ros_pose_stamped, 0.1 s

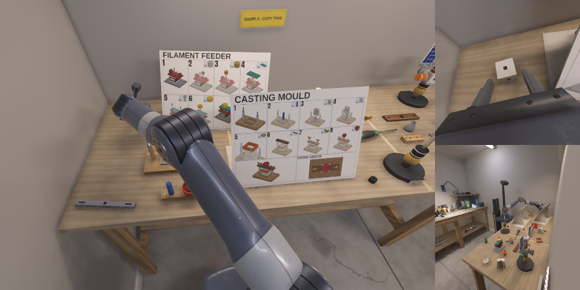R 736 403 953, 72 10 -69, 14 -99 0, 64. Base. Head -5 47. Camera 20 148 1510, 68 -6 -73, -9 -100 0
pose: {position: {x: 0.7363, y: 0.4030, z: 0.9525}, orientation: {x: -0.917, y: -0.065, z: -0.393, w: 0.028}}
gripper: {position: 0.0642}
base: {forward: 0.0000, left: 0.0000, turn_left: 0.000}
head: {pan: -0.087, tilt: 0.820}

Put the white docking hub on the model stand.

pose: {position: {x: 0.7552, y: 0.4061, z: 0.9356}, orientation: {x: -0.916, y: -0.062, z: -0.396, w: 0.026}}
base: {forward: 0.0000, left: 0.0002, turn_left: 0.000}
head: {pan: -0.086, tilt: 0.820}
